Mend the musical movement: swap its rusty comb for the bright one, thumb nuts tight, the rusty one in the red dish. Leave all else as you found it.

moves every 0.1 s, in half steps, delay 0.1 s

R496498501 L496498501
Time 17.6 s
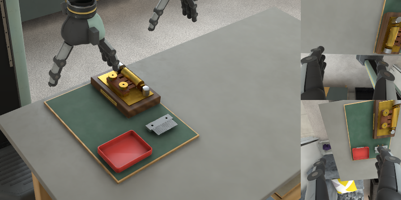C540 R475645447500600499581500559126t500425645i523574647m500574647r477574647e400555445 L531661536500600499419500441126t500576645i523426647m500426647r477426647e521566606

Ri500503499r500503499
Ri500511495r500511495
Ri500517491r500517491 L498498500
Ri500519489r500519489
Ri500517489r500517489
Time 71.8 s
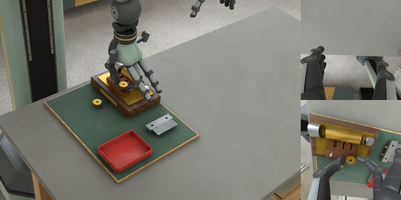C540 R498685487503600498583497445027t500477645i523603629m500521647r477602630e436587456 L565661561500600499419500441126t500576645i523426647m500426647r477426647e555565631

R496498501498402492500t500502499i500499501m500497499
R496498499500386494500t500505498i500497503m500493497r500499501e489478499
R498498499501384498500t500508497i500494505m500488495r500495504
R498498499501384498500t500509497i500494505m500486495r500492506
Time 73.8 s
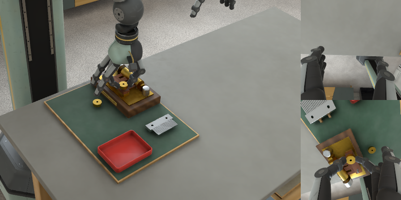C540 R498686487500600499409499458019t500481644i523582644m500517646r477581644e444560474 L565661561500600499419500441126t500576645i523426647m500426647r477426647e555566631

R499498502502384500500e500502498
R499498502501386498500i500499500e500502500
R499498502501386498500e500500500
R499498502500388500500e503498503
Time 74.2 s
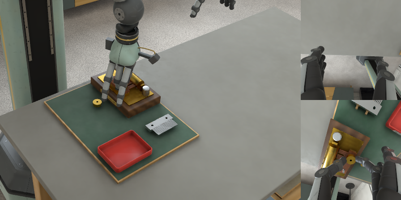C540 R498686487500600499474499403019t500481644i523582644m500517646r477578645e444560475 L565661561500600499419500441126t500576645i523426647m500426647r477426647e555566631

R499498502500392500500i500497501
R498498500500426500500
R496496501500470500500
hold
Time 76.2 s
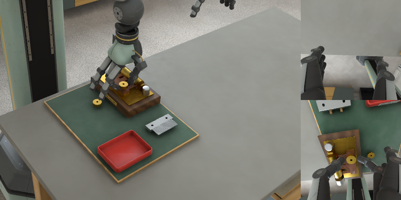C540 R498685487500600500413500451030t500475645i523589639m500523646r477590638e440572463 L565661561500600499419500441126t500576645i523426647m500426647r477426647e555566631

R496498501498618500500i500508495r500507494
R498500500501616506500i500505497
R500500500504616509500i500505496r500502498
R500500498507616511500e500526492
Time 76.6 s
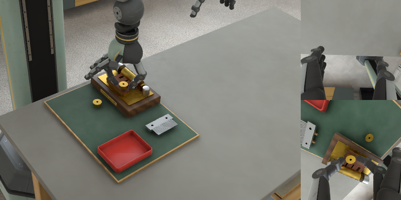C540 R498685487499600501407499536031t500475645i523600631m500523646r477601631e438579459 L565661561500600499419500441126t500576645i523426647m500426647r477426647e555566631

R498500499509616510500
R496500499505616505500i500503497
R496500501502618501500e473536474
R496498499500618500500
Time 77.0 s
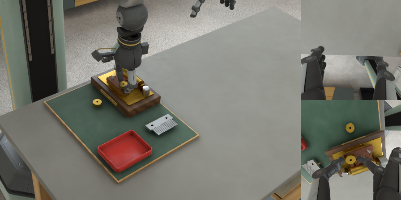C540 R498686487497600509468490594031t500475645i523600631m500523646r477602629e436586456 L565661561500600499419500441126t500576645i523426647m500426647r477426647e555565631

R496498501500616500500
R496498501498616500500i500504497e484526487
R497498503497616503500
R497498503497616503500i500502498e502512500
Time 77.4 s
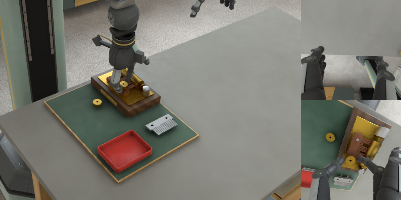C540 R498686487505600508553490585031t500475645i523601631m500523646r477602629e430593451 L565661561500600499419500441126t500576645i523426647m500426647r477426647e555566631

R497498503499614502500e510492508
R498498500499612502500e513482509
R498498500499612502500e518476514
R499498502501612504500e521470517
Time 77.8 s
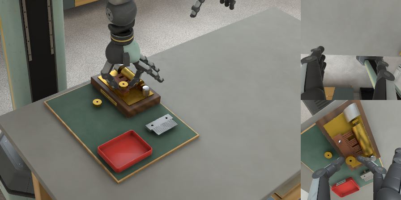C540 R498686487507600501599493515031t500475645i523603629m500523646r477602629e432592452 L565661561500600499419500441126t500576645i523426647m500426647r477426647e555566631

R498498500502614508500e523484517
R498498499502586508500
R498498500501540504500
hold
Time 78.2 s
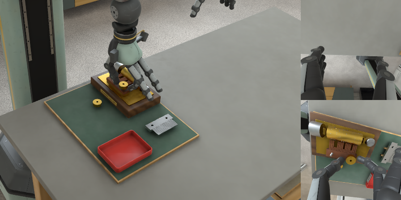C540 R498685487502600498581497442031t500475645i523603629m500523646r477602629e436589455 L565661561500600499419500441126t500576645i523426647m500426647r477426647e555566631

hold
hold
R498498500500494498500t500503500m500497500
R498498500500486498500t500504500m500495500
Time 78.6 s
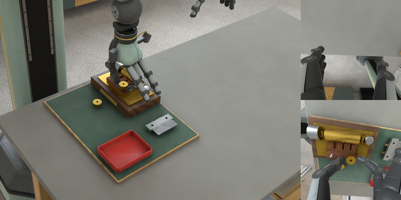C540 R498685487502600498579497438031t500475645i523603629m500523646r477602629e436589455 L565661561500600499419500441126t500576645i523426647m500426647r477426647e555566631

R496498501500482498500t500504500
R496500501500472498500t500504500m500495500
R496500499499438494500t500504500m500496500e491486496
R496498499498402492500t500501500m500498499
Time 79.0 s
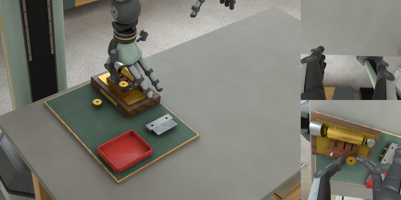C540 R498686487503600498587496450023t500478645i523603629m500519647r477602629e435589455 L565661561500600499419500441126t500576645i523426647m500426647r477426647e555566631

R496496499499388494500t500503499i500497502m500493498r500498502e489474499
R498498500501384498500t500507497i500494505m500488495r500494505
R498498500501382498500t500508497i500494505m500485494
R498498500503382495500t500509497i500494505m500485495r500494505e497476505
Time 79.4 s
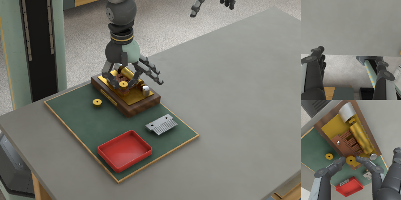C540 R498686487507600502596493527020t500480645i523600631m500518646r477601631e433584454 L565661561500600499419500441126t500576645i523426647m500426647r477426647e555565631

R498498499503382495500i500494505r500494505
R498498500503384497500i500493505m500487495r500493505
R500498500502384500500t500509497i500493504r500493505e522474523
R500498500502384500500i500493504r500493504e531466533
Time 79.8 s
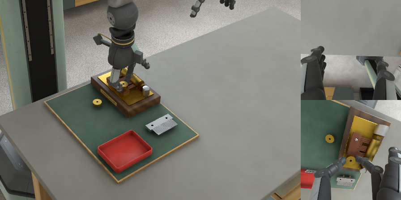C540 R498686487504600509540490591019t500480644i523593637m500517646r477593637e433579456 L565661561500600499419500441126t500576645i523426647m500426647r477426647e555566631

R500498502500382498500i500493504r500493504
R500498502497382497500i500493504r500494504
R499496502493382496500i500493504r500494503e533460547
R499496502492384492500i500494503
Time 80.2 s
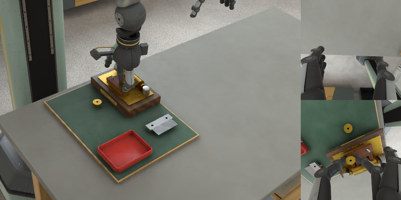C540 R498686487497600508455491589019t500480644i523585642m500517646r477585642e439571463 L565661561500600499419500441126t500576645i523426647m500426647r477426647e555565631

R499496504493382489500
R499496502498384490500i500497501m500486495r500497501e504482516
R499496502499384494500
R499496502499384496500
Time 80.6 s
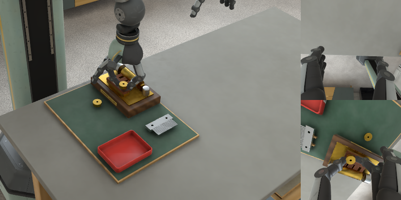C540 R498686487499600500403499522019t500480644i523579645m500517646r477580644e443564470 L565661561500600499419500441126t500576645i523426647m500426647r477426647e555566631

R499496502500382498500
R500496502502382500500e506490515
R499496502502384500500e502502500
R499498502501384498500e499502496
